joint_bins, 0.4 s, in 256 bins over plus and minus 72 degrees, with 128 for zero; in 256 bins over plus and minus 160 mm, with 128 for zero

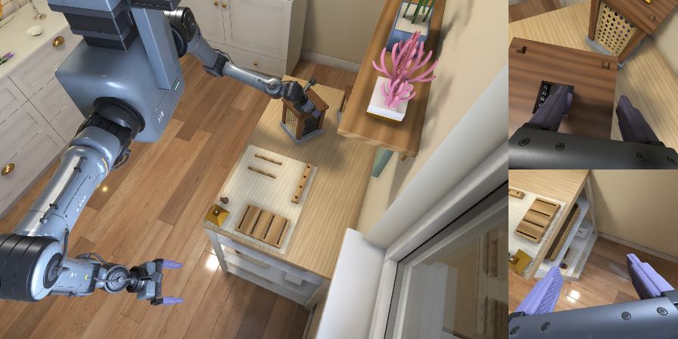R joints -31 116 -70 128 50 -2 -112, 212 -456 1062, 58 24 -77, 37 -93 -1, 94. L joints 3 33 -16 98 8 -74 -122, 527 426 995, 44 43 -79, 69 -72 -1, 72. Torso joints 699. Base. Camera 507 -608 2045, -13 52 -84, 97 23 -2

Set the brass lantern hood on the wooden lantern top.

128 128 128 128 128 128 128 255 126 127 135 137 122 122 125 124 128 128 128 128
